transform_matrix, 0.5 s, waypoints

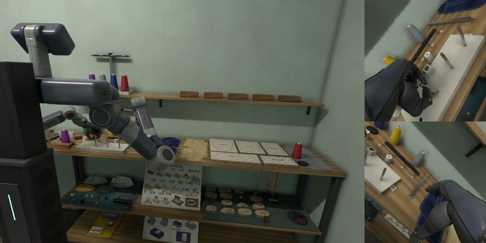R 381 -252 157, 9 2 -100, 98 20 9, 96, tips 15 -12 123, 21 106 124, 4 106 125, -13 107 122, -28 104 102. L 447 69 67, 5 -4 -100, -86 51 -6, 0, tips 18 -34 106, 19 -54 108, 7 -43 64, -10 -41 58, -21 -38 54. Base. Camera -630 -589 522, 96 9 -27, 10 -99 3
right matrix: -0.197 0.977 0.085 0.381 0.980 0.196 0.021 -0.252 0.004 0.088 -0.996 0.157; gripper: 0.096; thumb: 0.015 -0.012 0.123; index: 0.021 0.106 0.124; middle: 0.004 0.106 0.125; ring: -0.013 0.107 0.122; little: -0.028 0.104 0.102
left matrix: -0.508 -0.860 0.048 0.447 -0.861 0.507 -0.043 0.069 0.013 -0.063 -0.998 0.067; gripper: 0.000; thumb: 0.018 -0.034 0.106; index: 0.019 -0.054 0.108; middle: 0.007 -0.043 0.064; ring: -0.010 -0.041 0.058; little: -0.021 -0.038 0.054
base: 0.000 0.000 0.000

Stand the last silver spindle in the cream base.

right matrix: -0.197 0.977 0.086 0.381 0.980 0.196 0.020 -0.252 0.003 0.088 -0.996 0.157
left matrix: -0.454 -0.890 0.049 0.442 -0.891 0.453 -0.038 0.122 0.012 -0.061 -0.998 0.115; gripper: 0.015; thumb: 0.017 -0.026 0.107; index: 0.017 -0.068 0.108; middle: 0.007 -0.043 0.071; ring: -0.010 -0.041 0.061; little: -0.021 -0.038 0.057
